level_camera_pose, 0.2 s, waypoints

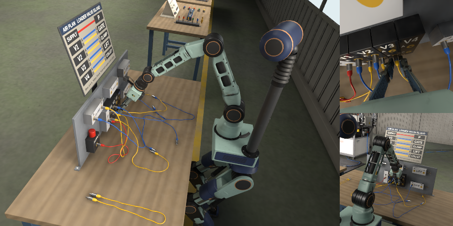R -179 872 1199, -50 86 8, 15 -1 99, 19. Base. Camera 955, 6 59 81, 99 -11 0
R455718550450586508515499599019 B500500500

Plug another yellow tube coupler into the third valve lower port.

R455718550450586508515499599026
